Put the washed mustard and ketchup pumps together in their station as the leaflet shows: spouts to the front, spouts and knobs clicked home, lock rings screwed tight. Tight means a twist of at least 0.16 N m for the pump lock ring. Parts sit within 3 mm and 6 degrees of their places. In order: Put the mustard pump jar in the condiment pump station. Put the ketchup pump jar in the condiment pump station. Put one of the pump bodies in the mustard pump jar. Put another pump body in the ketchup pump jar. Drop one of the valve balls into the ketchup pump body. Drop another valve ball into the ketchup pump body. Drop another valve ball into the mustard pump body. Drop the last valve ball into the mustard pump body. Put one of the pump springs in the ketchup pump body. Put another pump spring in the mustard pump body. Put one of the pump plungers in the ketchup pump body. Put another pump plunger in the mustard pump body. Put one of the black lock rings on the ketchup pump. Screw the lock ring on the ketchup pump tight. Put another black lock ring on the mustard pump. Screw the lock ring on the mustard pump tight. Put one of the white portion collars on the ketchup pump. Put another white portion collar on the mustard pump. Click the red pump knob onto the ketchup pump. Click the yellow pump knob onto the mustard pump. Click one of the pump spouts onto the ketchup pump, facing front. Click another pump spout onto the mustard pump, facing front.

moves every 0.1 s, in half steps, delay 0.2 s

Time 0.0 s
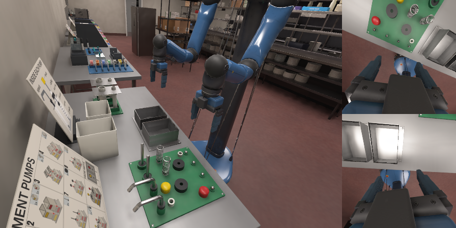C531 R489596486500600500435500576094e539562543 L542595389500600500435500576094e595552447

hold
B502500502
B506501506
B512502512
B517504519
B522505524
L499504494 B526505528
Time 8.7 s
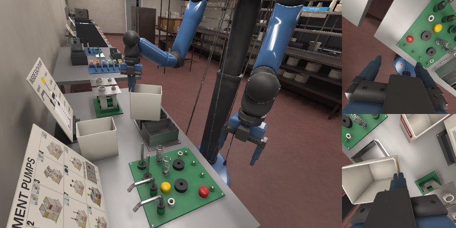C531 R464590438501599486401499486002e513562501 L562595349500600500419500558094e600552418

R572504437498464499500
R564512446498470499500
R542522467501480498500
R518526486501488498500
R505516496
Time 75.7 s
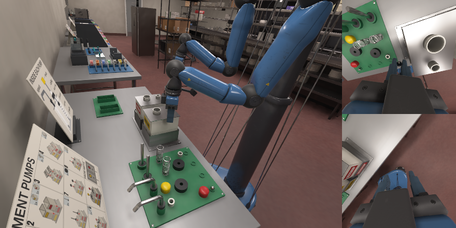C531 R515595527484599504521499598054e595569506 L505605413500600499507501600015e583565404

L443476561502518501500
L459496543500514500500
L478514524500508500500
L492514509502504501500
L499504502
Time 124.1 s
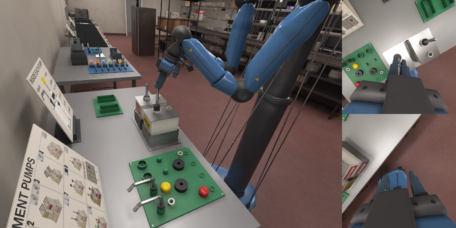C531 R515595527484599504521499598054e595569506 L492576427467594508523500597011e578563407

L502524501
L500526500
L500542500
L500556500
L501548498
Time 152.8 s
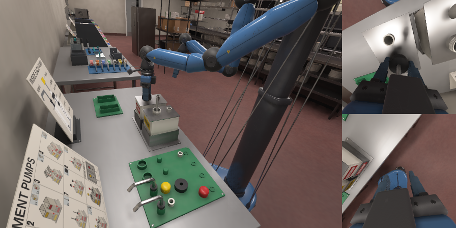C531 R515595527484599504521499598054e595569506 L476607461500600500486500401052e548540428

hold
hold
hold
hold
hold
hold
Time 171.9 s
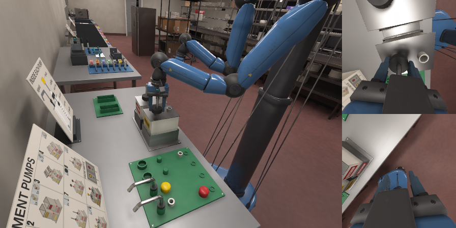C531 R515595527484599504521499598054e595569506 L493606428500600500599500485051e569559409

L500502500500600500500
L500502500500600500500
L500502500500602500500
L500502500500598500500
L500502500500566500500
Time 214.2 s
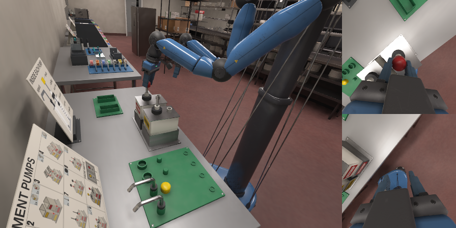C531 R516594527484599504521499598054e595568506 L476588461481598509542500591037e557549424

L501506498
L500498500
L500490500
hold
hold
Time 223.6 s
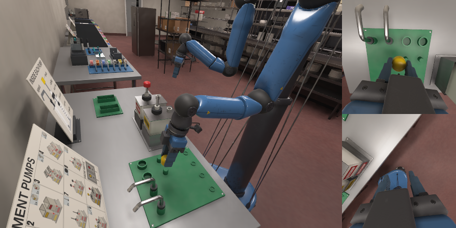C531 R515595527484599504521499598054e595569506 L506615363481598495475500597037e592567394

L481442587501518498500
L479446591501518498500
L479450591500520500500
L478450592502520501500
L480450593503520499500
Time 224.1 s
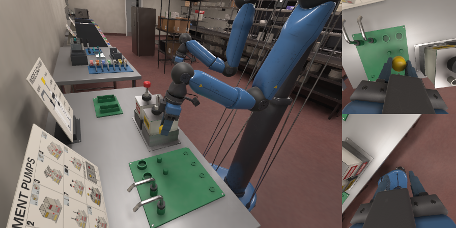C531 R515595527484599504521499598054e595569506 L501598386480598498493501600037e587566398

L481450592500520500500
L480452593501520503500
L480456593502518504500
L482464590502518504500
L484476582501516503500
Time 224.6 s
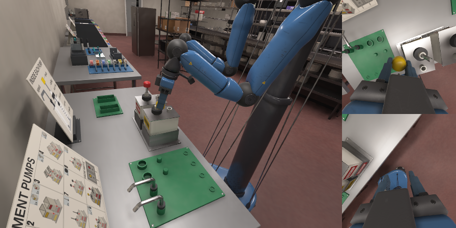C531 R515595527484599504521499598054e595569506 L496585412479598502512500599037e578563404

L488498556501512498500
L493516531500508496500
L498516511500504496500
hold
hold
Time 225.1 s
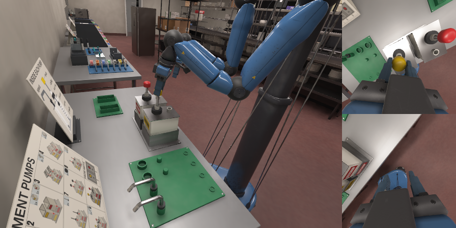C531 R515595527484599504521499598054e595569506 L493584427481598504523500597037e574561408

L500498500
hold
hold
L500500500
hold
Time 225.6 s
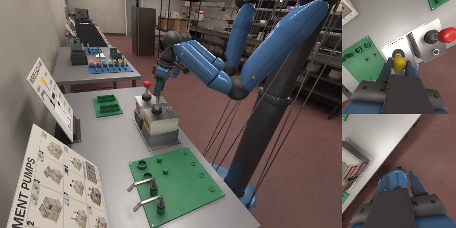C531 R515595527484599504521499598054e595569506 L493584427481598505523500597037e574561408

hold
hold
L500508500
L500516500
L500520500
L500520500
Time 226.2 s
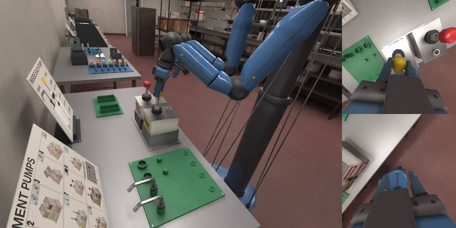C531 R515595527484599504521499598054e595569506 L492586427481598505523500597037e574562408

L501524498
L503524499
L503524499
hold
L498524499
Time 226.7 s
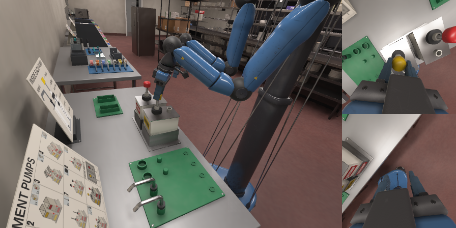C531 R516594527484599504521500598054e595568506 L493588427479598505523500597037e576562408

hold
hold
hold
L501514498
L501506498
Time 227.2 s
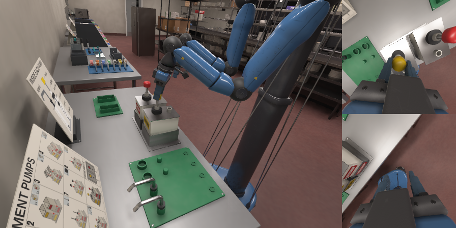C531 R516595527484599504521499598054e595569506 L492588428479598505523500597037e576562408

L498498499
L500490500
L501488498
L503492499
hold
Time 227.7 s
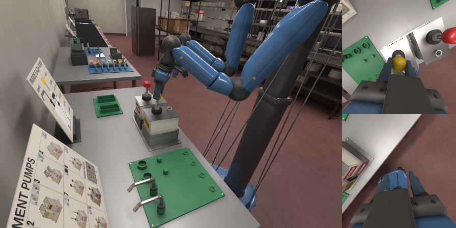C531 R515595527484599504521499598054e595569506 L492587427481598505523500597037e575562408

hold
hold
hold
L500506500
L502510501
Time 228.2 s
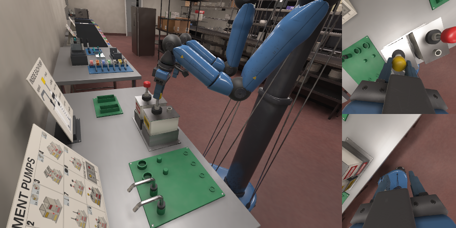C531 R515595527484599504521499598054e595569506 L492587427481598505523500597037e575562408

L502508501
hold
hold
hold
L500502500500500500513
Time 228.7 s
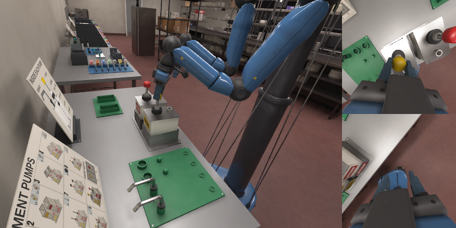C531 R515595527484599504521499598054e595569506 L492588427480598505523500597037e575562408

hold
hold
hold
hold
hold
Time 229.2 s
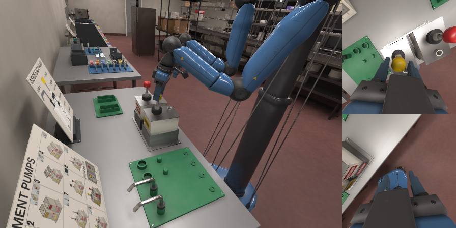C531 R515595527484599504521499598054e595569506 L492589427481598505523500597050e576562408

L501476498501500503500
L500456496501498506500
L502452482502494508500
L503462462502490508500
L504482432501486503500
L506502407499482497500
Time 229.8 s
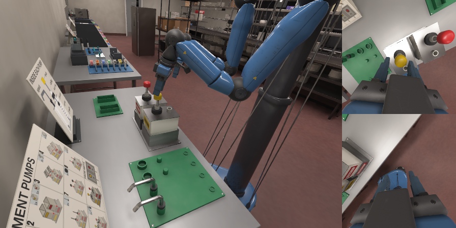C531 R515595527484599504521499598054e595569506 L493579423475597505519500598050e576562407

L508518397499480494500
L507526394497480493500
L508530397499480490500
L507534398498478487500
L506536400500478486500
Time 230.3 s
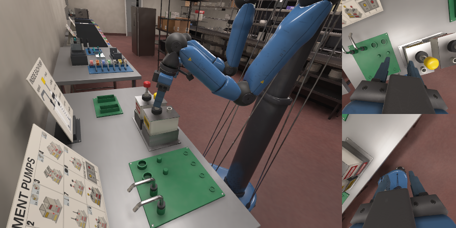C531 R515595527484599504521499598054e595569506 L495584396480598501501500600050e577563399

L507540401501480484500
L508544404501480487500
L507550405501480491500
L507556410500480493500
L506560414499480494500
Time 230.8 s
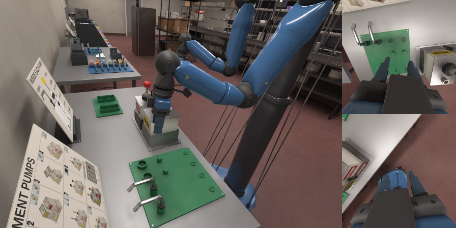C531 R515595527484599504521499598054e595569506 L496596369493600499481499598050e574561390

L505566420500480496500
L504576429500480496500
L503582443500480496500
L501584456500482496500
L500570474499486497500
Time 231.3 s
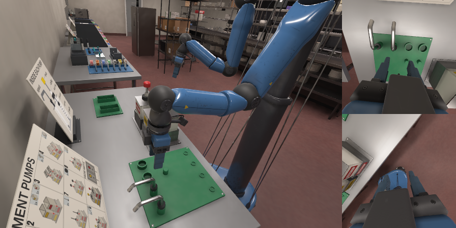C531 R515595527484599504521499598054e595569506 L498616348499600500463500593050e571559383

L500552493500492500500
L499526502
hold
hold
L500500500
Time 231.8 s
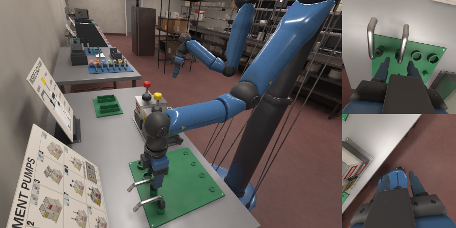C531 R515595527484599504521499598054e595569506 L498628345500600500456500590050e569557380

hold
hold
hold
hold
hold
hold
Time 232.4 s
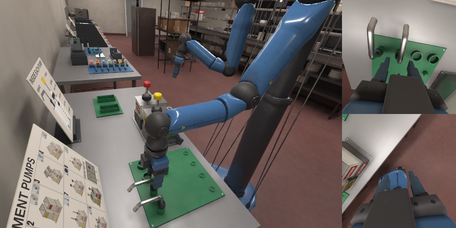C531 R515595527484599504521499598054e595569506 L498628345500600500456500590050e569557380

L500514500
L498530499
L500536500
L500536500498498499500
L500534500
L500528500500500500500
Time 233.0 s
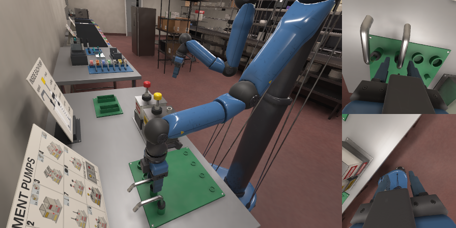C531 R515595527484599504521499598054e595569506 L498635345500600500456500590050e567556380

L500516500
L500504500
hold
hold
L500498500500500500460
L500498500500500500460
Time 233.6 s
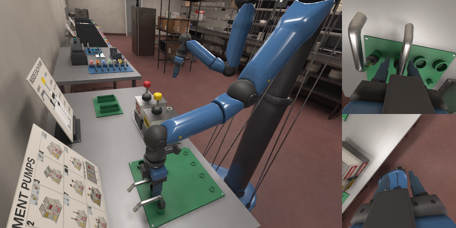C531 R515595527484599504521499598054e595569506 L498639345500600500456500590050e565555379

L500500500500500500460
hold
L500500500500500500460
L500498500500500500470
hold
hold
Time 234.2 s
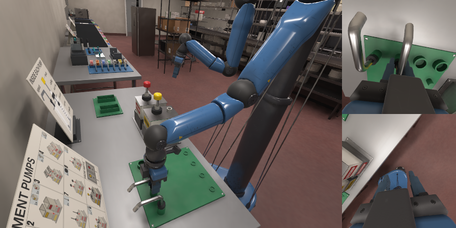C531 R515595527484599504521499598054e595569506 L498639345500600500456500590026e565555379

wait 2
L500478500
L499456502500502500500
L502442508500512500500
L505438522500526500500
L514440549500542500500
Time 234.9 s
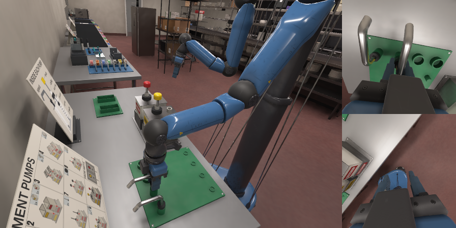C531 R515595527484599504521499598054e595569506 L498631345500600500459500591026e568557380

L523448573500556500500
L529456589500564500500
L530462596502566501500
L531466597502566501500
L531468597500566500500
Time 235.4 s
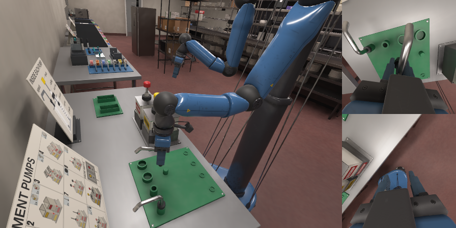C531 R515595527484599504521499598054e595569506 L503617365499600499509501600026e580563391

L531472597501566498500
L531472597503566499500
L531472597503566499500
L530472599502566501500
L527472601502566501500
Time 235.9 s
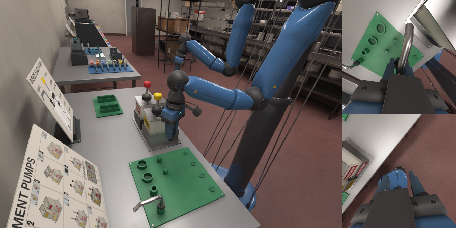C531 R515595527484599504521499598054e595569506 L512609391499600500566501575026e591567399

L524470602502568501500
L517470602503568507500
L508470601504566509500
L498470602504566509500
L486468602503568511500
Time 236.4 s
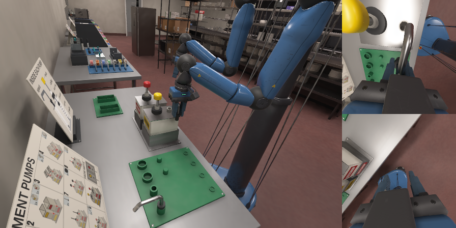C531 R515595527484599504521499598054e595569506 L517600419495600503597504522026e595568403

L473468601501568510500
L461470596500568507500
L450472592498568503500
L442476586497566501500
L438480581495562497500
